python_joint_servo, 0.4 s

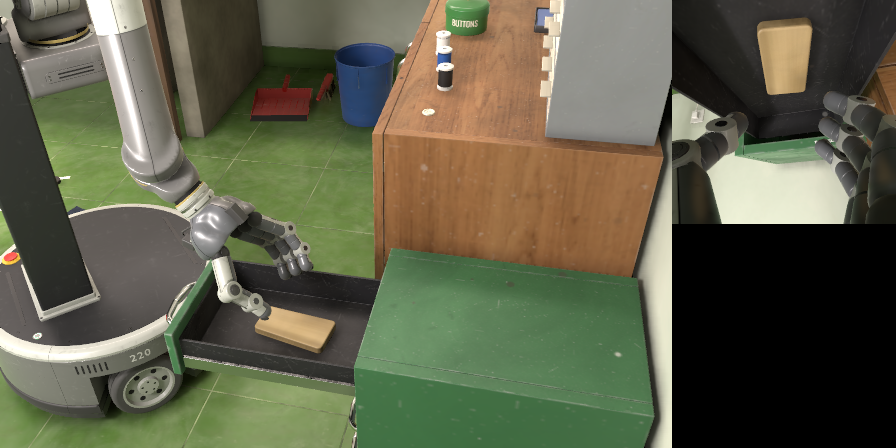R joints 82 54 -8 98 -66 -34 -24, 191 -696 107, 42 -50 -76, 84 53 11, 77, tips 0 -51 176, 30 49 178, 0 49 178, -30 49 178. Torso joints 577. Camera -132 -1508 859, 38 71 -59, 86 -50 -5
arm.servo_j([1.428, 0.945, -0.147, 1.710, -1.146, -0.597, -0.420])
arm.gripper.move(0.077)
arm.move_thumb(0.000, -0.051, 0.176)
arm.move_index(0.030, 0.049, 0.178)
arm.move_middle(0.000, 0.049, 0.178)
arm.move_ring(-0.030, 0.049, 0.178)
torso.move(0.577)

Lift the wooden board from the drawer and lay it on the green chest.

arm.servo_j([1.421, 0.981, -0.109, 1.664, -1.099, -0.530, -0.319])
arm.gripper.move(0.078)
arm.move_thumb(0.000, -0.052, 0.176)
arm.move_middle(0.000, 0.050, 0.178)
arm.move_ring(-0.030, 0.050, 0.178)
